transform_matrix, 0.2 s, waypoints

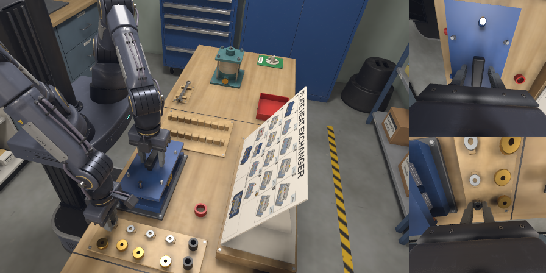R 337 -394 28, 0 0 -100, 0 -100 0, 21. L 392 -203 101, 0 0 -100, 100 0 0, 50. Base. Camera 668 -753 756, -15 72 -67, 97 24 4
right matrix: 1.000 -0.001 -0.005 0.337 -0.001 -1.000 -0.001 -0.394 -0.005 0.001 -1.000 0.028; gripper: 0.021
left matrix: -0.003 1.000 0.002 0.392 1.000 0.003 0.001 -0.203 0.001 0.002 -1.000 0.101; gripper: 0.050
base: 0.000 0.000 0.000

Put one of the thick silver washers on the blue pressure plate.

right matrix: 1.000 -0.001 -0.004 0.337 -0.001 -1.000 -0.001 -0.394 -0.004 0.001 -1.000 0.052; gripper: 0.000
left matrix: -0.003 1.000 0.003 0.392 1.000 0.003 0.001 -0.203 0.001 0.003 -1.000 0.114
